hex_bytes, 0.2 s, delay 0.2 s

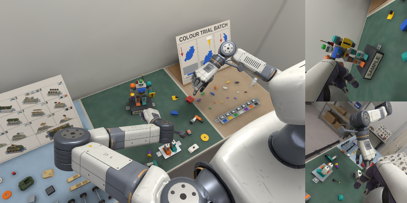R 254 729 638, -20 97 -17, -74 -26 -62, 23, tips 15 20 124, 15 73 126, 7 43 74, -10 40 66, -21 39 60. L 12 824 512, -43 89 16, -5 15 -99, 21, tips 15 -22 124, 15 -72 126, 7 -44 74, -10 -40 66, -21 -39 60. Base. Camera 960, 4 79 61, 100 -5 0

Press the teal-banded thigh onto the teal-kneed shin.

800800800800800800C3E80080080080080080080080080080080080080080080060C7A890D7BD7AA655C87800800800800800800800800800800800800800800800800800800
